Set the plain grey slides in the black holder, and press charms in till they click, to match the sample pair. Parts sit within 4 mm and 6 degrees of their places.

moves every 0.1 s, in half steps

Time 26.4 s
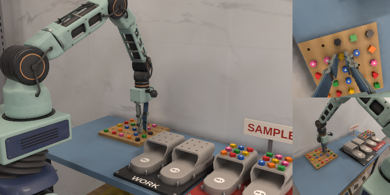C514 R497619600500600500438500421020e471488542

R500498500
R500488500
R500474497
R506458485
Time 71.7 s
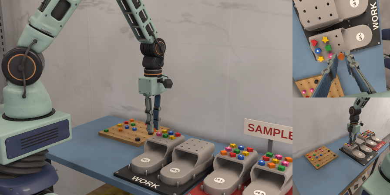C514 R507595537501600500438500422022e464457500

hold
hold
R502512499
R502522499501500502500
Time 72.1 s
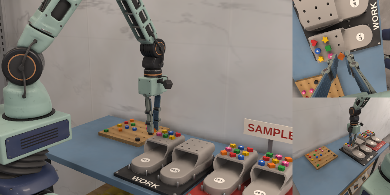C514 R507595537501600500438500422022e465458500

R501524502
R500520500
R500518500
R500518500
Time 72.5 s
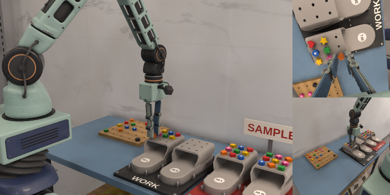C514 R507600537500600500438500422022e468460501

R500518500
R500516500
R500516500
hold
hold
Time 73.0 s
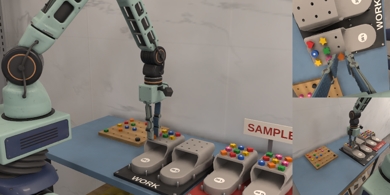C514 R507601537500600500438500422022e468461502

R500508500e506506495
R500502500500500500510e502502493
R500500500500500500504
R501498502
